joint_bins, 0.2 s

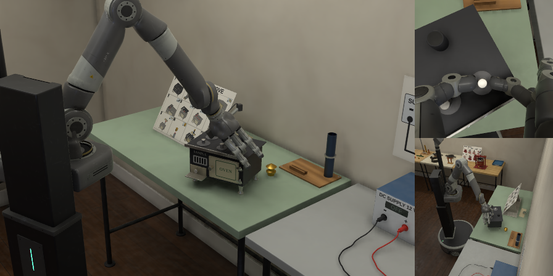R joints 28 25 -11 121 67 8 14, 537 -355 168, 43 -29 -85, -50 -87 4, 17, tips 0 -23 157, 30 100 175, 0 18 160, -30 95 176. Torso joints 788. Base. Camera -1129 -1229 1057, 78 47 -41, 52 -86 0

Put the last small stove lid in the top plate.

128 128 128 128 128 128 128 101 128 115 132 128 135 122 128 139 129 128 137 123 128 128 128 128
